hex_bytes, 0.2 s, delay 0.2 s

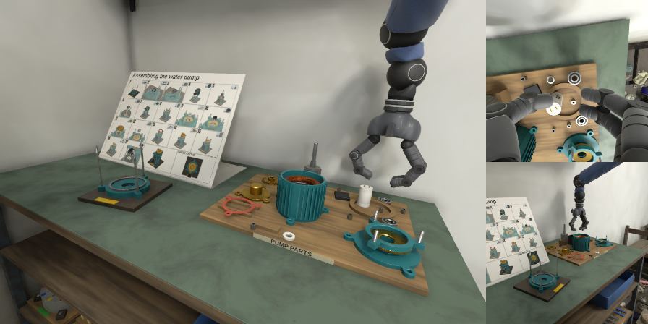R 370 223 587, -1 100 -2, 78 0 -63, 42, tips 0 -33 159, 15 31 161, -15 31 161. Base. Camera 303, 1 30 95, 100 -4 0

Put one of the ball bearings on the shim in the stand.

80E811821800800800B95800800800800800800800800800800800800
